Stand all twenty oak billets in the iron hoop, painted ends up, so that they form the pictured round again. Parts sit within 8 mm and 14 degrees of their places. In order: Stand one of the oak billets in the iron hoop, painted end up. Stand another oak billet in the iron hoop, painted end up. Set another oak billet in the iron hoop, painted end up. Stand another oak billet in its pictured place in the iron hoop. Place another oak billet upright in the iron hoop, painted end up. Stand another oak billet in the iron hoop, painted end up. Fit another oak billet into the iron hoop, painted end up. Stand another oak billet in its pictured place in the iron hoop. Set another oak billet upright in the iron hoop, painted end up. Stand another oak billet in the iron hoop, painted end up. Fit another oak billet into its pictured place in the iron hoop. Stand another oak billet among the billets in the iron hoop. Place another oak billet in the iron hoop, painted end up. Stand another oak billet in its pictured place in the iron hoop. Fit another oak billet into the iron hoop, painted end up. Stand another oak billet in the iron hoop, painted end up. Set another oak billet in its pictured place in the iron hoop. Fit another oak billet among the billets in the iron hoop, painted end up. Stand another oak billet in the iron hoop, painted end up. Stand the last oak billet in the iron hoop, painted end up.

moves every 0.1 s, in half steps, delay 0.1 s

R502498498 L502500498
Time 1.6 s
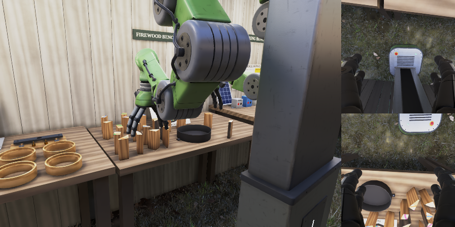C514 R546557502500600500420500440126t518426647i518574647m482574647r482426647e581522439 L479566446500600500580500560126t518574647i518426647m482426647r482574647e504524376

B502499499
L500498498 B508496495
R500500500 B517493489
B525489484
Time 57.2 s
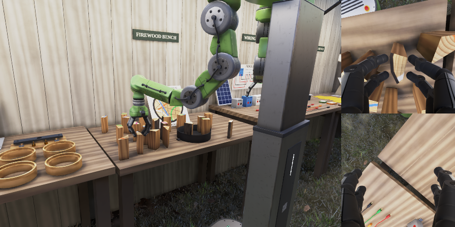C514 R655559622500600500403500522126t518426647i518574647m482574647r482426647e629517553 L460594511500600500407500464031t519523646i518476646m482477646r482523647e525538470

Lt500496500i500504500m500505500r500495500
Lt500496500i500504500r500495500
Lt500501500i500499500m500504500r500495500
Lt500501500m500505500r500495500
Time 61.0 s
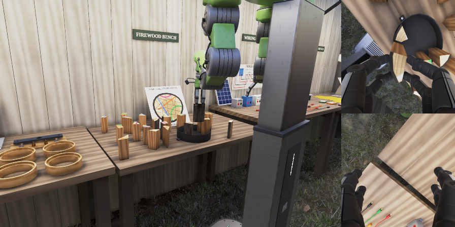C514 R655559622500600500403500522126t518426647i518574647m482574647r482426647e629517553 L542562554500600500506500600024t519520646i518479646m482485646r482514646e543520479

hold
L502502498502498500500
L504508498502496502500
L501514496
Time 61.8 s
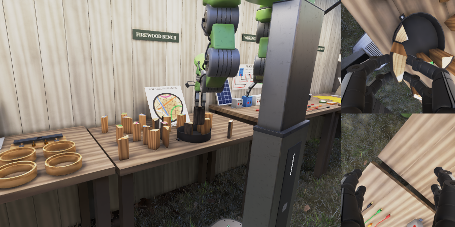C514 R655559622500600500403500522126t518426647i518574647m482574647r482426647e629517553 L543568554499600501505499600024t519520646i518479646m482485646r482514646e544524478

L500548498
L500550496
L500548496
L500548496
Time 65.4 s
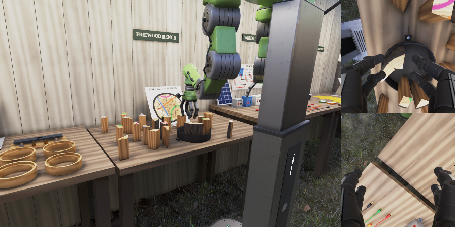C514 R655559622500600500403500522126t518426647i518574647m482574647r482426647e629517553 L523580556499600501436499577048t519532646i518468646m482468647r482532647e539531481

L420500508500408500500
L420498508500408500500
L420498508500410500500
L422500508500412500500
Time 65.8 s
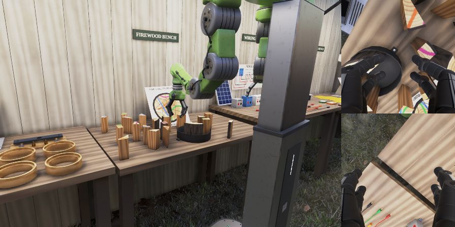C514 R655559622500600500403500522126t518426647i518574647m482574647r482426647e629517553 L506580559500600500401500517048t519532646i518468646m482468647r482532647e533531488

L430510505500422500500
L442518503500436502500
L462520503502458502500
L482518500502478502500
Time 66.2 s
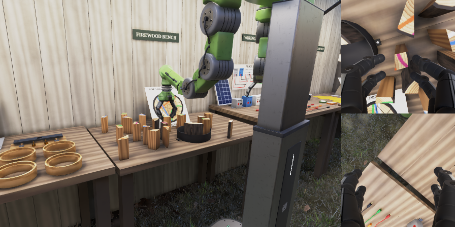C514 R655559622500600500403500522126t518426647i518574647m482574647r482426647e629517553 L493584560500600500405500469048t519532646i518468646m482468647r482532647e527532492

L494510497
hold
L502500498500500500500
hold
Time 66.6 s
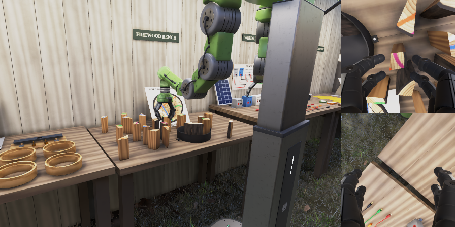C514 R655559622500600500403500522126t518426647i518574647m482574647r482426647e629517553 L492585560500600500406500466048t519532646i518468646m482468647r482532647e527533492

L500500498
L500510496
L500520496
L500528498
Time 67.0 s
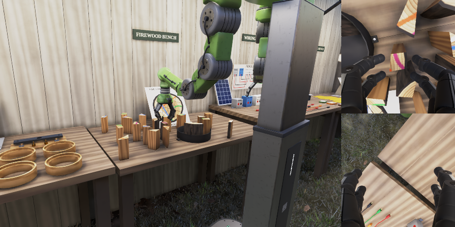C514 R655559622500600500403500522126t518426647i518574647m482574647r482426647e629517553 L492588560500600500406500466048t519532646i518468646m482468647r482532647e527533492

L500530498
L500532498
L500528498t500498500i500502500m500503500r500497500
L500516496t500495500i500505500m500505500r500495500
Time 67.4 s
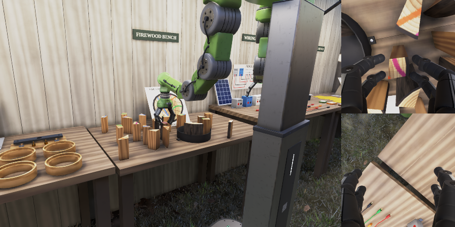C514 R655559622500600500403500522126t518426647i518574647m482574647r482426647e629517553 L492595560500600499406500466048t519532646i518468646m482468647r482532647e527535492

Lr500495500
Lt500495500i500505500m500505500r500495500
Lt500495500i500504500m500505500r500495500
Li500504500m500505500r500499500
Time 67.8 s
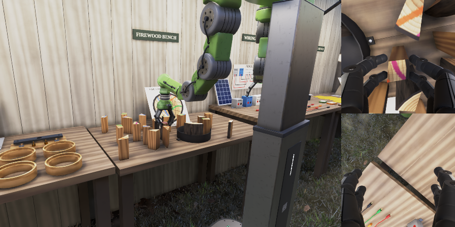C514 R655559622500600500403500522126t518426647i518574647m482574647r482426647e629517553 L492595560500600500406500466036t519526646i518474646m482473647r482528647e527535491

Lt500495500i500504500m500500499
L500500498t500501500i500504500m500500499
Lt500499500i500500501m500502499r500498499
Lt500494498i500508498m500511498r500490497
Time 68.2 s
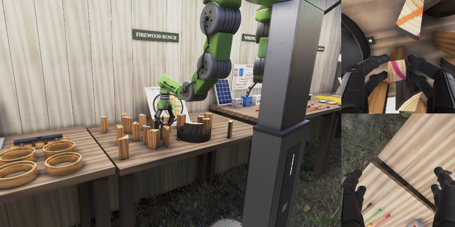C514 R655559622500600500403500522126t518426647i518574647m482574647r482426647e629517553 L492595560500600500406500466032t519525647i518476647m482473646r482528647e527535491

Lt500488496i500516494m500519495r500482494
Lt500484494i500522491m500524492r500476492
Li500521492
hold
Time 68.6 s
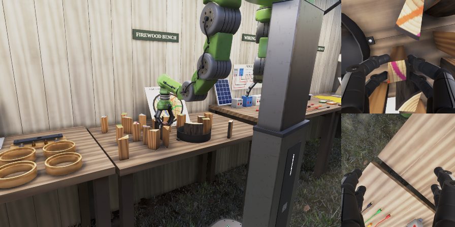C514 R655559622500600500403500522126t518426647i518574647m482574647r482426647e629517553 L492596560500600500406500466028t519522646i518478646m482476646r482526646e527535491

Lt500487496
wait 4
L500496498
hold
hold
hold
L500482496
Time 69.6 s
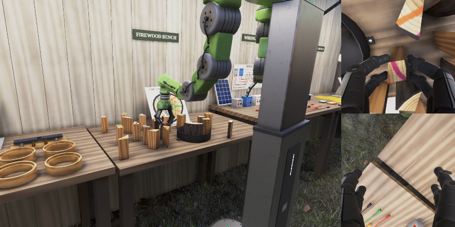C514 R655559622500600500403500522126t518426647i518574647m482574647r482426647e629517553 L492595560500600500406500466028t519522646i518478646m482476646r482526646e527535491

L500462496
L500424498
L502392498
L506376501500506500500
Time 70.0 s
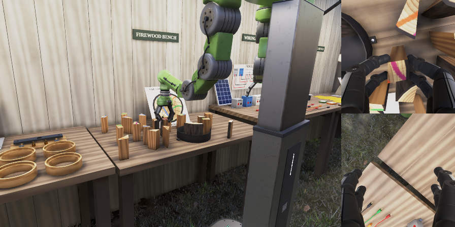C514 R655559622500600500403500522126t518426647i518574647m482574647r482426647e629517553 L492583560500600500406500466028t519522646i518478646m482476646r482526646e527531492

L513380508500516498500
L531412524500536498500
L549450538498556500500
L567478552498574500500
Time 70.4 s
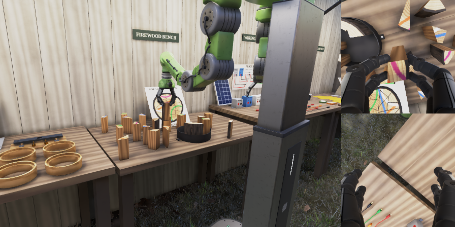C514 R655559622500600500403500522126t518426647i518574647m482574647r482426647e629517553 L497562564500600500401500485028t519522646i518478646m482476646r482526646e527521497

L580492561500586500500
L582498562502590500500
L582496560502590500500
L582496560502590500500
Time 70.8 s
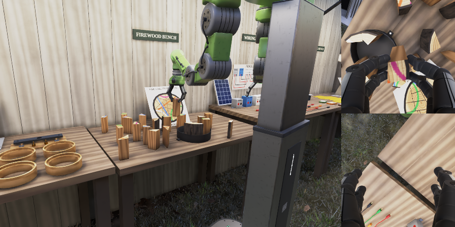C514 R655559622500600500403500522126t518426647i518574647m482574647r482426647e629517553 L514561578500600500412500547028t519522646i518478646m482476646r482526646e533516506

L580498561502586500500
L573500553502576498500
L560502545502562498500
L538506528502540500500
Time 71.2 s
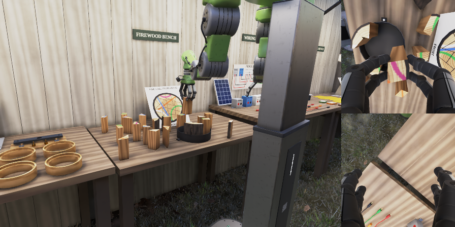C514 R655559622500600500403500522126t518426647i518574647m482574647r482426647e629517553 L531561590500600499455500589028t519522646i518478646m482476646r482526646e539511516

L518510512502520500500
L506508501
L500502498502502500500
L500498496
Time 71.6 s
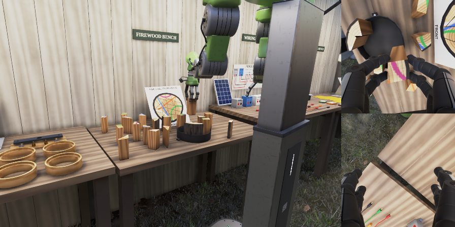C514 R655559622500600500403500522126t518426647i518574647m482574647r482426647e629517553 L535563594500600500468500595028t519522646i518478646m482476646r482526646e540511517

L500498496502500500500i500519493
hold
hold
L498506498500504498500
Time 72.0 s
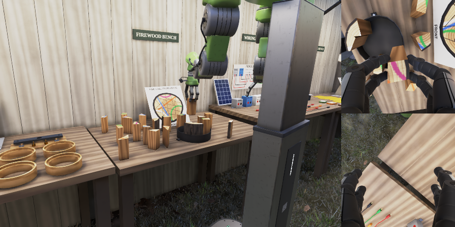C514 R655559622500600500403500522126t518426647i518574647m482574647r482426647e629517553 L535563594500600501468499595028t519522646i518478646m482476646r482526646e540511517

L496518497500508496500
L498534496500506498500
L500546496
L500556498
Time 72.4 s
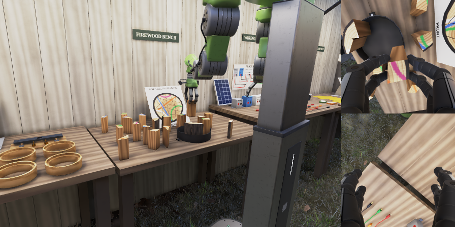C514 R655559622500600500403500522126t518426647i518574647m482574647r482426647e629517553 L534569594501600500472501596028t519522646i518478646m482476646r482526646e539514517

L500560498
L500556496
L501546496
L500540498
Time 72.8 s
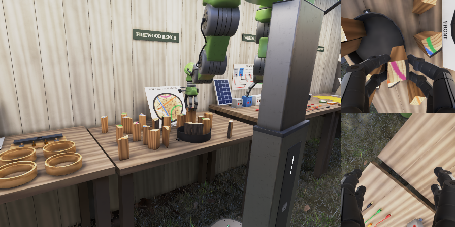C514 R655559622500600500403500522126t518426647i518574647m482574647r482426647e629517553 L534582594501600500472501596028t519522646i518478646m482476646r482526646e539518517

L498538498
L498536498
L498532500
L500524498m501523491
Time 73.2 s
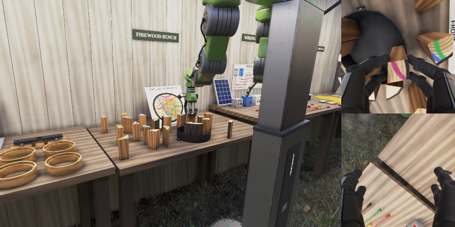C514 R655559622500600500403500522126t518426647i518574647m482574647r482426647e629517553 L534591594501600500472501596028t519522646i518478646m482476646r482526646e539520518

L500514498t499490497i501515496m501518494r501482495
L500506496t500497499i500505499m500506499r500494499
Lt500501500i500499500m500499500r500501500
Lt500501500i500499500m500499500r500501500
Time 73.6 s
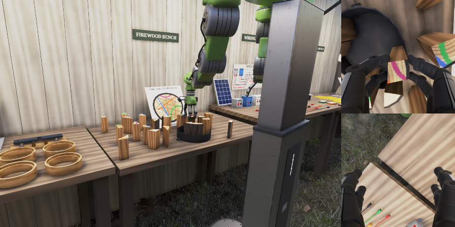C514 R655559622500600500403500522126t518426647i518574647m482574647r482426647e629517553 L534594594501600500472500596029t519522646i518477646m482475646r482527647e539520518

Lt500502500i500498500m500498500r500501500
Lt500502500i500498500m500498500r500502500
Lt500506500i500495500m500496500r500505500
Li500495500m500496500r500504500
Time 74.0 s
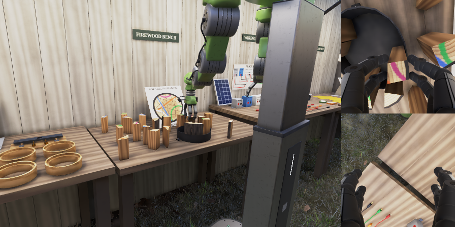C514 R655559622500600500403500522126t518426647i518574647m482574647r482426647e629517553 L534594594501600500472500596034t519525646i518475646m482472646r482529647e539520518

L502498498t500504500m500498500r500501500
Lt500502500m500499500r500499500
Li500499500
Li500499500
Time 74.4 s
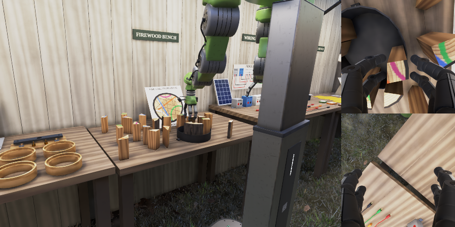C514 R655559622500600500403500522126t518426647i518574647m482574647r482426647e629517553 L534594594501600500472500596044t519530646i518470646m482470646r482531647e539520518

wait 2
L500482496
L500464496
L498444496
L489432493500494500500t500501500i500499500m500499500r500501500
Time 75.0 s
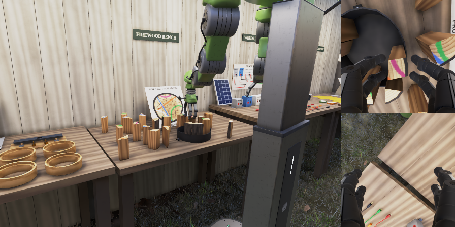C514 R655559622500600500403500522126t518426647i518574647m482574647r482426647e629517553 L534589594501600500472500596045t519530646i518470646m482470646r482531647e539519517

L470450488500480500500
L445478479498466500500
L418494470498448500500i500499500
L395498465500432500500
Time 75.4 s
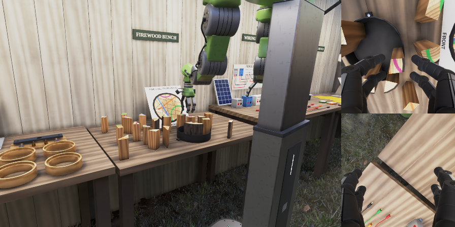C514 R655559622500600500403500522126t518426647i518574647m482574647r482426647e629517553 L525580591501600500454500589046t519531646i518469646m482469646r482532647e534520514

L384500460500426500500
L384498458498424500500
L384498458498424502500
L386500460498426502500
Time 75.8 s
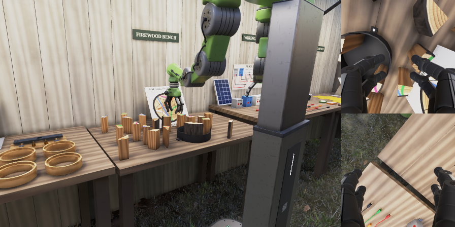C514 R655559622500600500403500522126t518426647i518574647m482574647r482426647e629517553 L500580583501600501413501550047t519531646i518468646m482469646r482532647e524521509

L401510464498434502500
L420520470500446502500
L449522480500466502500
L476516489500484500500
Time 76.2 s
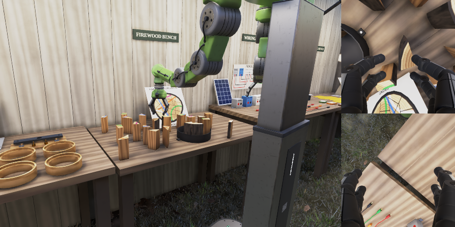C514 R655559622500600500403500522126t518426647i518574647m482574647r482426647e629517553 L480584576500600500400500506047t519531646i518468646m482469646r482532647e516522508

L491508495
hold
L502498498500500502500
hold
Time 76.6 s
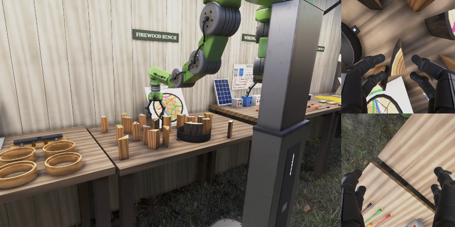C514 R655559622500600500403500522126t518426647i518574647m482574647r482426647e629517553 L478585576500600500400500502047t519531646i518468646m482469646r482532647e516522508

hold
L500510498
L500522498
L500528498
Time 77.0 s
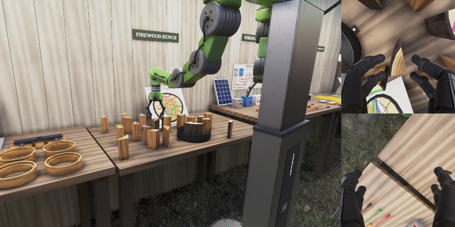C514 R655559622500600500403500522126t518426647i518574647m482574647r482426647e629517553 L478587576500600500400500502047t519531646i518468646m482469646r482532647e516522508

L500530498
L500530498
L501528496t500498500i500503500m500503500r500497500
L501516496t500496500i500505500m500505500r500495500
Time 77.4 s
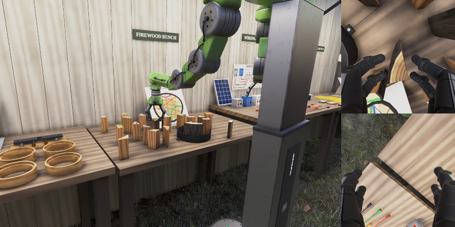C514 R655559622500600500403500522126t518426647i518574647m482574647r482426647e629517553 L478594576500600500400500502047t519531646i518468646m482469646r482532647e515523509

Lt500496500r500495500
Lt500496500i500505500m500505500r500495500
Lt500496500i500505500m500505500r500495500
Lt500496500i500505500m500499500r500499500
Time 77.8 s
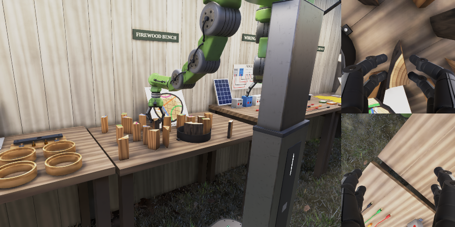C514 R655559622500600500403500522126t518426647i518574647m482574647r482426647e629517553 L478595576500600500400500502037t519526646i518474646m482473647r482527647e516523509

Lt500496500i500505500m500499500
Lt500496500i500505500
Lt500496500i500505500
Lt500496500i500505500
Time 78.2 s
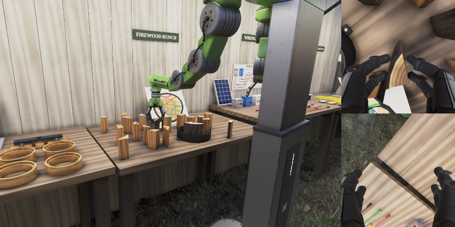C514 R655559622500600500403500522126t518426647i518574647m482574647r482426647e629517553 L478595576500600500400500502026t519521646i518480646m482472647r482527647e516523509

Lt500496500i500505500m500501500
Lt500496500i500505500
Lt500496501i500499500
Lt500499500i500504499m500504499r500496499
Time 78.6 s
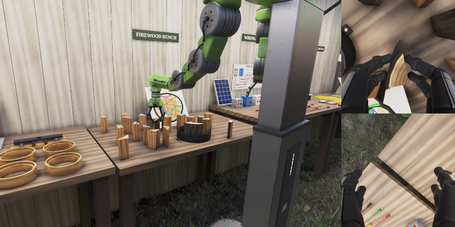C514 R655559622500600500403500522126t518426647i518574647m482574647r482426647e629517553 L478595576500600500400500502018t519517647i518483647m482472647r482527647e516523509

Lt500494497i500512495m500513496r500487496
Lt500489494i500521491m500521493r500480493
Lt500486494i500522490m500523493r500478493
Li500520491m500521493
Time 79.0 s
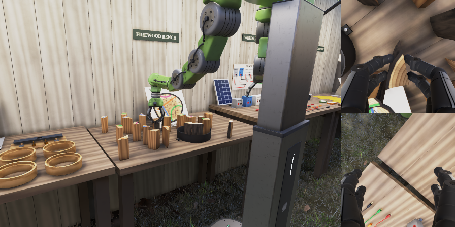C514 R655559622500600500403500522126t518426647i518574647m482574647r482426647e629517553 L478596576500600500400500502014t519516646i518485646m482474646r482525646e516523509

hold
hold
L500482498
L500462498
L500424498
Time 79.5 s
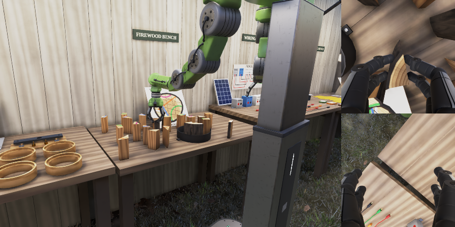C514 R655559622500600500403500522126t518426647i518574647m482574647r482426647e629517553 L478593576500600500400500502014t519516646i518486646m482475646r482525646e516523508

L501390496
L508374497
L520382496
L549414492498498498500
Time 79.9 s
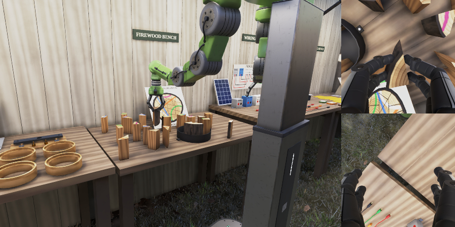C514 R655559622500600500403500522126t518426647i518574647m482574647r482426647e629517553 L479570576499600501400499502014t519516646i518486646m482475646r482525646e517518508

L581450490
L609478487
L625492485
L633498484
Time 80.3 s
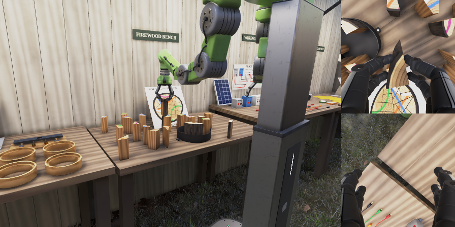C514 R655559622500600500403500522126t518426647i518574647m482574647r482426647e629517553 L498561574500600500400500501014t519516646i518486646m482475646r482525646e527519503

L633498484500502498500
L631500484500504498500
L631500486500506498500
L633500486500506498500
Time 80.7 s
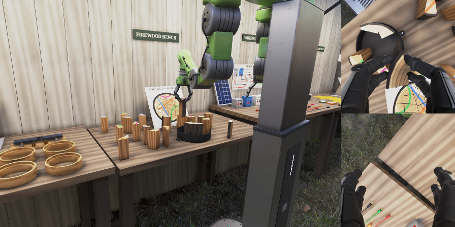C514 R655559622500600500403500522126t518426647i518574647m482574647r482426647e629517553 L527561571500600500400500503014t519516646i518486646m482475646r482525646e539523497

L629500484500506498500
L613500486500506500500
L593502488500506498500
L559508491500504498500
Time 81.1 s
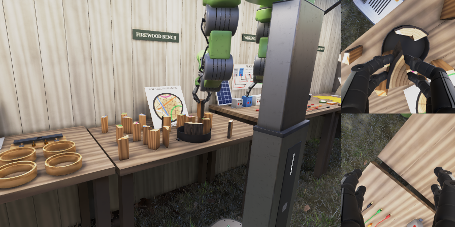C514 R655559622500600500403500522126t518426647i518574647m482574647r482426647e629517553 L553561568499600501400499507014t519516646i518486646m482475646r482525646e548524495

L529512492500502498500
L510508497
L502502498
hold
